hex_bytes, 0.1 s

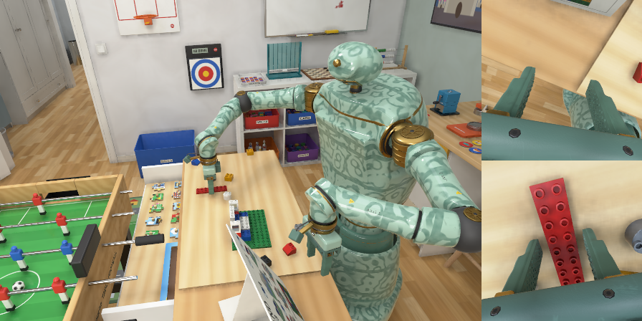R -156 757 1123, 0 100 0, -12 0 99, 48. L 175 669 625, 0 100 0, -33 0 94, 60. Base. Camera 780, -2 49 87, 100 4 0

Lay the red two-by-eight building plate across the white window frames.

7FF7FF807800800800912800800800800800800755800800800
